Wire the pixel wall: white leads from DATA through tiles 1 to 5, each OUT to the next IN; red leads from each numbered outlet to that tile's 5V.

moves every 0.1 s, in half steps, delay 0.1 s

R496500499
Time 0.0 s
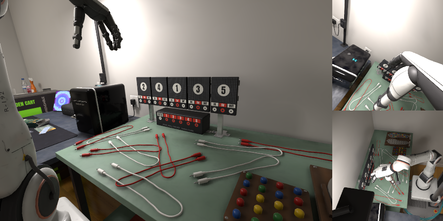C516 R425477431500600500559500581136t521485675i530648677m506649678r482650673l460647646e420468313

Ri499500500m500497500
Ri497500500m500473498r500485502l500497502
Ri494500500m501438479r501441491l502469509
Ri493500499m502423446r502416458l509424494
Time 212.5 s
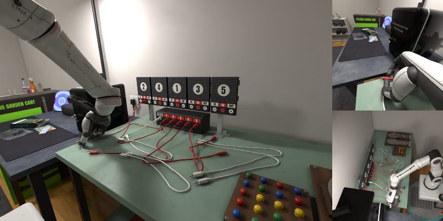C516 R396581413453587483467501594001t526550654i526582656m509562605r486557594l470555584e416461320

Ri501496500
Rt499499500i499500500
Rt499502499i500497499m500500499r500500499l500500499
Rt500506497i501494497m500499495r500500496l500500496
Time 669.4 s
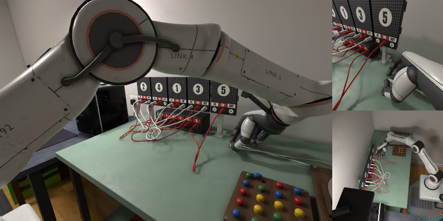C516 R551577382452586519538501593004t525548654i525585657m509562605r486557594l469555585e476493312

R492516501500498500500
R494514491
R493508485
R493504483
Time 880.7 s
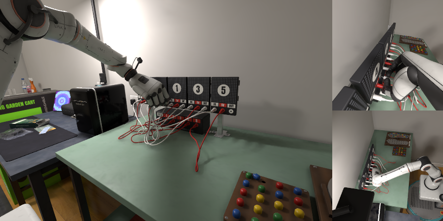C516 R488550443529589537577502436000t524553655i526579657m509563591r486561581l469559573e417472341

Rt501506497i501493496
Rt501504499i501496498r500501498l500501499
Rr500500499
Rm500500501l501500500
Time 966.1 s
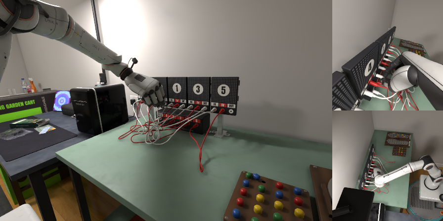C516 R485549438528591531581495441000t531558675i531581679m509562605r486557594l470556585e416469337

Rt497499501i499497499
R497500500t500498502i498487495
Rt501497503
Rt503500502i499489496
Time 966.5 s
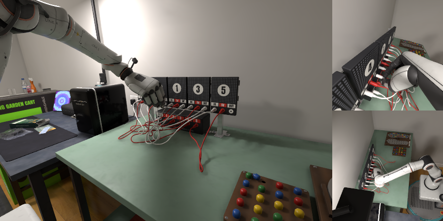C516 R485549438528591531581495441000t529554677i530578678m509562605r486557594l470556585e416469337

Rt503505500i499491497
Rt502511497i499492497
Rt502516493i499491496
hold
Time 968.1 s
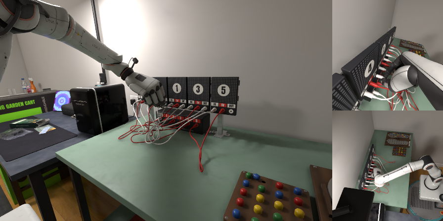C516 R485549438528591531581495441000t530557676i528579677m509562605r486557594l470556585e416469337

R500500503
R502502504
R501502506
R501500506
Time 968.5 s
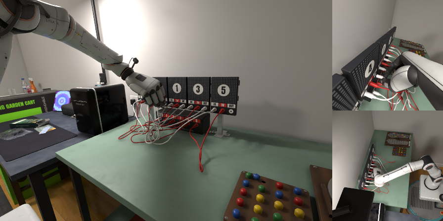C516 R486549438528591531581495441000t529557676i528579678m509562605r486557594l470556585e416470337

Rt504500501
Rt506499501
Rt508500501
Rt507506499
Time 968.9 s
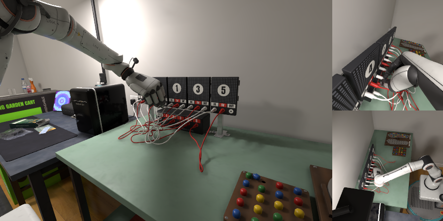C516 R486549438528591531581495441000t529553678i528576677m509562605r486557594l470556585e416470337

Rt505513497
Rt503519493
hold
R502500504
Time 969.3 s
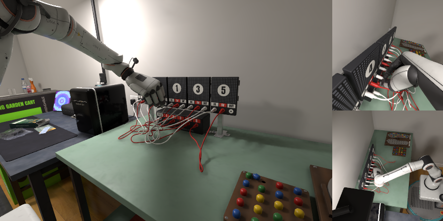C516 R486549438528591531581495442000t530553678i528575676m509562605r486557594l470556585e416470337

R504500505t501507498
R505500506t502510497
R504500508t504513496
Rt506518494
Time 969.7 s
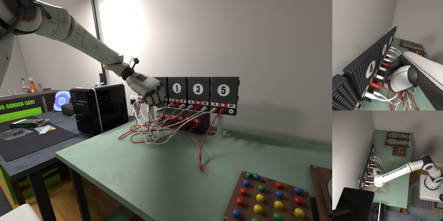C516 R486549439528591531581495441000t528553677i528575676m509562605r486557594l470556585e416470338

R503498507t506522492
Rt504525491
hold
hold
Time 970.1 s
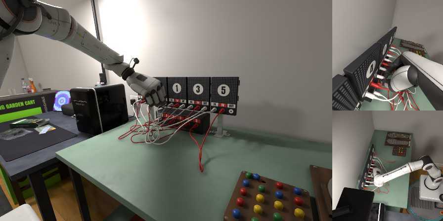C516 R486549439528591531581495442000t527557676i528578677m509562605r486557594l470556585e416470338

hold
R503500507
R506498509
R505498511
R506498512
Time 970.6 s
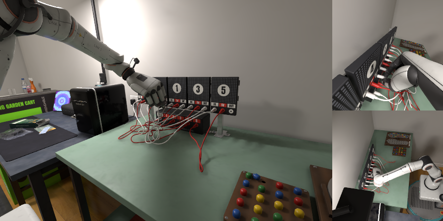C516 R486549439528591531581495441000t526558676i528579677m509562605r486557594l470556585e416470338

Rt508499500
Rt512498500
hold
Rt511504499
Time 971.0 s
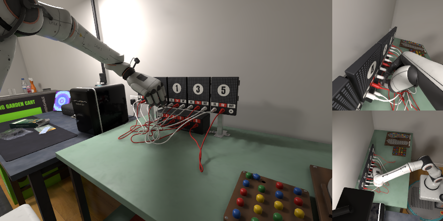C516 R487549439528591531581495441000t530551678i528575676m509562605r486557594l470556585e417471339

Rt507512497
Rt502519494
hold
R505500513t495508498
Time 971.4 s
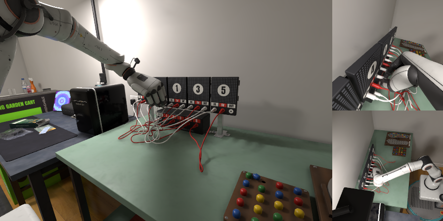C516 R487549439528591531581495441000t534551678i528575676m509562605r486557594l470556585e417471339

R507500515t493512497
Rt493515495
Rt497518493
Rt501520492
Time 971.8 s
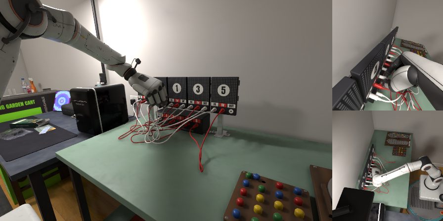C516 R488549441528591531581495441000t526555677i528577677m509562605r486557594l470556585e417472340

Rt503521492
Rt504516493i499509500
Rt504513494
Rt504510495i499509500
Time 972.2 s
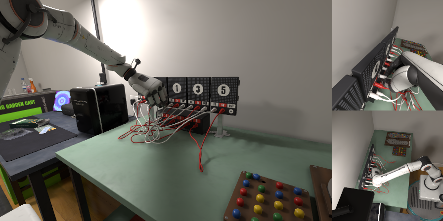C516 R487550442528591531581495442000t527558675i528581677m509562605r486557594l470556585e417472340

Rt504505497i500504500
Rt503501499i500498500
Rt503498501i501494500
Rt502496502i501492500
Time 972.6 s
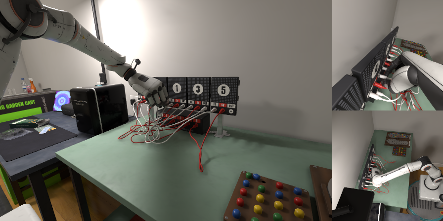C516 R488550441528591531581495441000t527556675i527585677m509562605r486557594l470556585e417472340

Rt503497503i501497500
Ri500501500
Rt502501501i499503499
Rt502504499
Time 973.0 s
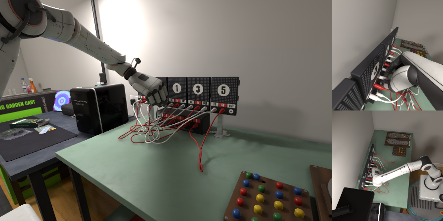C516 R488549441528591531581495441000t528551678i528581677m509562605r486557594l470556585e417471340

Rt503506497i500501500
Rt503507496
Rt503507495
R493498495t503506495
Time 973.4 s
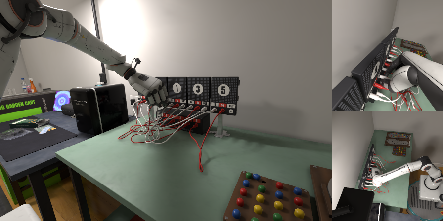C516 R488549441528591531581495441000t530553677i528583676m509562605r486557594l470556585e417472340

R487496491
R485496490t502505498
R487498491t502504502i500499500
R490500493t501505503i500497500
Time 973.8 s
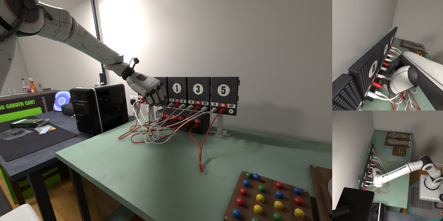C516 R486549440528591531581495442000t533555674i528584677m509562605r486557594l470556585e416471339

Rt500506502i500496499
Rt499500502i500495498
Rt498497502i500494498
Rt501492501i502494500
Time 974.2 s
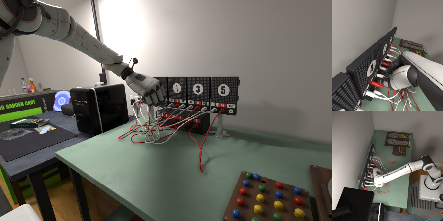C516 R485548439528591531581495441000t534556678i528583677m509562605r486557594l470556585e416470338

Rt502491500i503494500
Rt503491498i503496501
Rt501496497i503501502
Rt500498497i502507502
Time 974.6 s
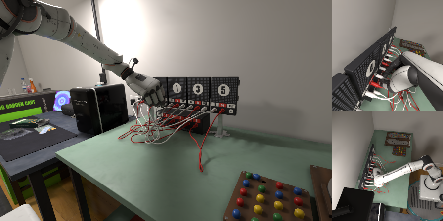C516 R485549439528591531581495441000t534548677i531577678m509562605r486557594l470556585e416470338

Rt499502499i499511502
Rt499504501i497509500
Rt499515499i497502499
Rt499515499i499496498
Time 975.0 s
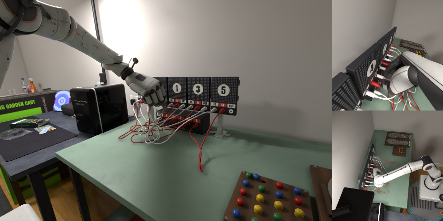C516 R485548439528591531581495441003t533551676i530588679m509562605r486557594l470556585e416470338

Rt500505501i500495499
Rt501497503i500495500
Rt503488504i500492499
Rt504484503i500490498
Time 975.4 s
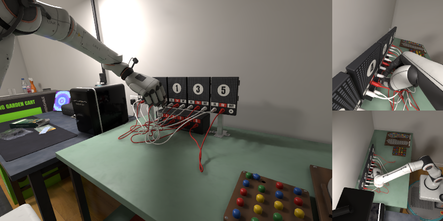C516 R485548439528591531581495441000t532555678i530584679m509562605r486557594l470556585e416470338

Rt503484501i500491497
Rt500493498i500495498
Rt498495497i500501499
Rt497499496i500507500
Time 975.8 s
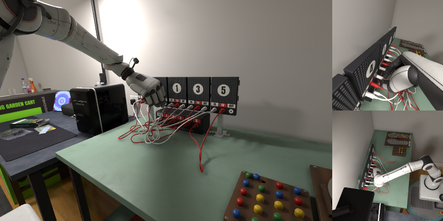C516 R486549439528591531581495441001t534547678i530576677m509562605r486557594l470556585e416470338

Rt496502497i500511501
R494498501499500502500t497505501i500513503
R496498499495500504500t500514500i500503502
R497498498492500504500t502513500i500496500
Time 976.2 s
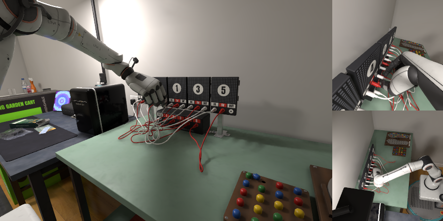C516 R485548439527591530581496441003t530551675i530589679m509562605r486557594l470556585e416470338

R497498498492500504500t503509499i500493499
R498498499495500504500t504505499
Rt505504499i500494499
Rt505504499i499492499
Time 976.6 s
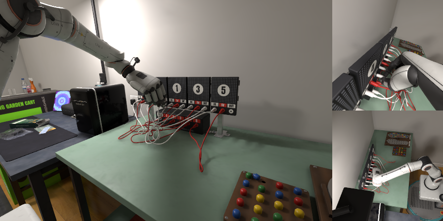C516 R485548439524593526581495441000t533559676i530585679m509562605r486557594l470556585e417471340

Rt505504499i499491498
Ri499490497
hold
Rt502492502i500498498
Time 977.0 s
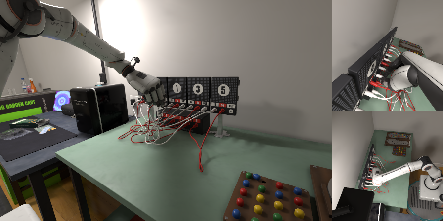C516 R485548438524593526581495441000t534557677i530582679m509562605r486557594l470556585e417471340

Rt501483502i500504499
Rt500474502i501509500
Rt498486500
Rt495491500i500501501
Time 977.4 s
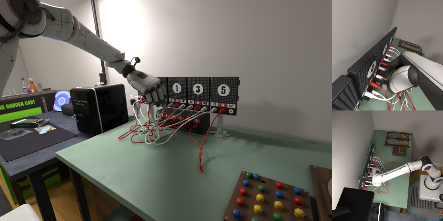C516 R486548438525593526581495441008t535545678i530587678m509562605r486557594l470556585e417471340

Rt494495499i500497500
Rt493499500i500496500
Rt495501501
Rt498505502
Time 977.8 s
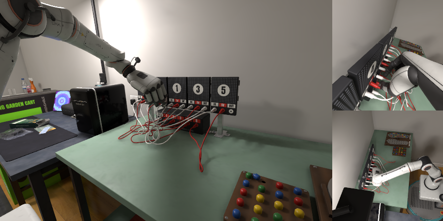C516 R485548438525593526581495441008t530545676i530586678m509562605r486557594l470556585e417471340

Rt502508502
Rt503504501
Rt502499500
Rt500496499
